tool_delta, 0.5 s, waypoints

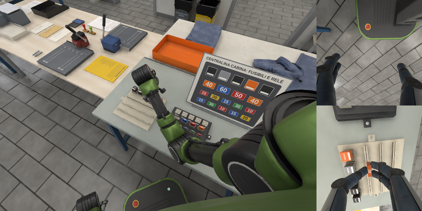R -42 669 489, -5 100 -8, -48 -10 -87, 2, tips 0 -10 144, 12 9 146, -12 10 146. L -271 936 -69, -3 100 3, 24 4 -97, 126, tips 0 75 145, 12 -74 147, -12 -74 147. Base. Head -21 56. Camera 1566, 0 83 56, 100 0 0

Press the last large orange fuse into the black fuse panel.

R626503499498501499498t500525484i500477488m500478488 L500500500 E500500
